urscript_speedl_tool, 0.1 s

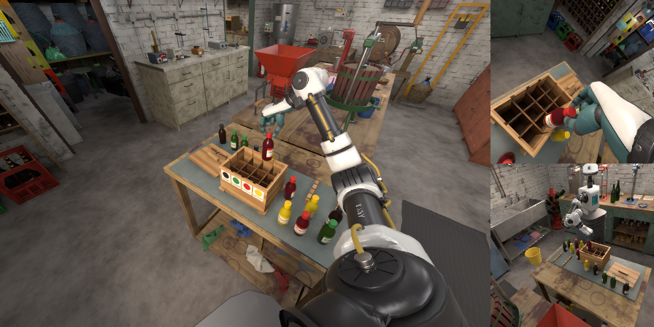R 99 369 577, 0 100 0, -94 0 35, 8, tips 15 32 124, 16 65 125, 6 45 62, -10 43 56, -22 42 51. Base. Head -35 40. Camera 663, 1 67 74, 100 -2 0

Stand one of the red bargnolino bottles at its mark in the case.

speedl(in_tool([0.001, 0.003, 0.010, 0.00, 0.00, 0.00]), a=5)
rq_move(255)
set_thumb([0.000, 0.000, 0.000])
set_index([0.000, 0.000, 0.000])
set_middle([0.000, 0.000, 0.000])
set_ring([0.000, 0.000, 0.000])
set_little([0.000, 0.000, 0.000])
set_base([0.000, 0.000, 0.00])
set_head([0.00, 0.00])
